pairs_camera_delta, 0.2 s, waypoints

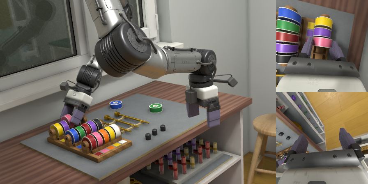R 196 76 1252, 10 95 31, 44 24 -87, 94. L -252 99 1542, -37 91 -18, -71 -16 69, 53. Camera 628, -10 -95 -31

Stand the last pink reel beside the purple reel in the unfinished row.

R: position x=+0 y=+0 z=+0 | L: position x=+1 y=+4 z=+1 grip=-6
